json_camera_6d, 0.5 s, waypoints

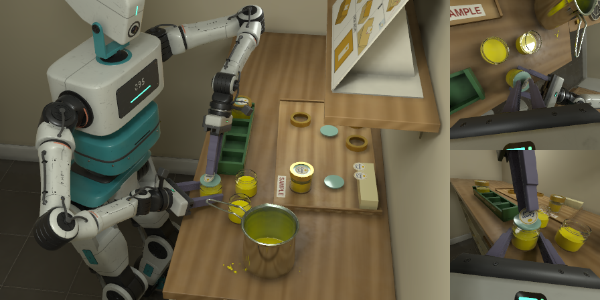R -42 125 1905, 76 -8 65, 60 49 -63, 65. L -40 59 1865, -15 98 15, -27 11 -96, 21. Base. Camera 1290, -1 -79 -61
{"right": {"position": [-0.042, 0.125, 1.905], "rotation": [0.267, -0.868, -0.419, 0.598, 0.490, -0.635], "gripper": 0.065}, "left": {"position": [-0.040, 0.059, 1.865], "rotation": [0.950, 0.186, -0.251, -0.274, 0.107, -0.956], "gripper": 0.021}, "base": [0.000, 0.000, 0.000]}

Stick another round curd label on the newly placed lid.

{"right": {"position": [-0.041, 0.125, 1.905], "rotation": [0.267, -0.868, -0.418, 0.597, 0.490, -0.635], "gripper": 0.054}, "left": {"position": [-0.040, 0.064, 1.869], "rotation": [0.950, 0.180, -0.257, -0.311, 0.433, -0.846], "gripper": 0.021}, "base": [0.000, 0.000, 0.000]}
